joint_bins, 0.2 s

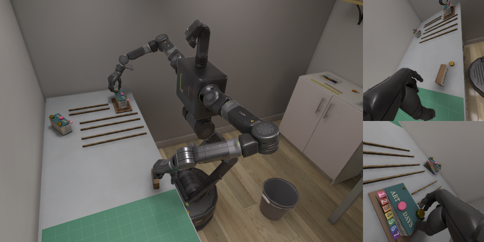R joints 45 96 -66 92 122 -39 -48, 373 -529 924, -1 0 -100, 89 45 -1, 30, tips 15 24 124, 24 69 125, 6 69 125, -10 40 66, -21 39 59. L joints 43 100 -59 118 115 -42 -44, 327 377 967, 0 0 -100, -64 77 0, 52, tips 15 -1 124, 15 -93 125, 6 -44 74, -9 -40 66, -21 -39 60. Torso joints 337. Base. Camera 566 1019 1811, -34 -72 -61, -92 39 6

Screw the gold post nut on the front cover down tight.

136 109 135 94 147 71 51 80 128 128 128 128 128 128 128 128 128 128 128 128 128 128 128 128 128 128 128 128 128 128 139 128 128 128 128 128 128 128 128 128 128 128 128 128 128 128 128 128 128 128
